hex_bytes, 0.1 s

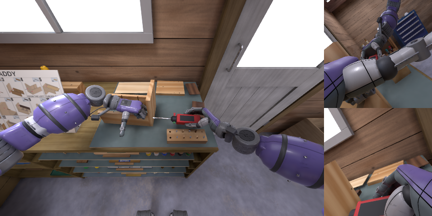R 116 407 293, -87 45 19, 15 -12 98, 35, tips 5 19 123, 22 67 124, 5 71 125, -13 75 122. L -87 428 297, 41 91 -1, -91 41 4, 9, tips 123 -19 41, 20 -42 64, 6 -44 60, -9 -47 70. Base. Head 0 49. Camera 500, 0 75 66, 100 0 0

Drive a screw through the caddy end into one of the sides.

805802811800800800C8F800800800800800800800800800800800800800800800800800800EAD800800800800800800800800800800800800800800800800800
